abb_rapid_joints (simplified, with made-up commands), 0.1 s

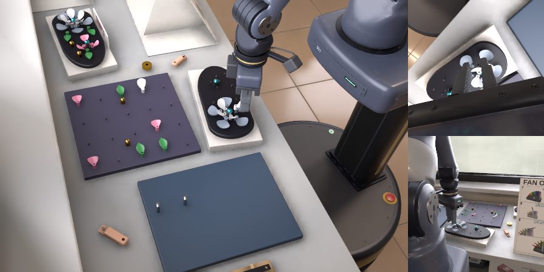R joints -3 40 109 3 32 34, 410 26 83, -4 3 -100, 56 83 0, 19. Torso joints 540. Base. Camera 863 580 815, -35 -53 -77, -88 47 7
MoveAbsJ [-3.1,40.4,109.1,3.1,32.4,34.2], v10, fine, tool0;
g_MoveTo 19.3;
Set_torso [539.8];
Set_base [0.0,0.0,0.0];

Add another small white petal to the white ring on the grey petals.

MoveAbsJ [-3.5,40.6,109.2,2.2,32.0,35.3], v40, fine, tool0;
g_MoveTo 0.3;
Set_base [0.1,0.2,0.0];
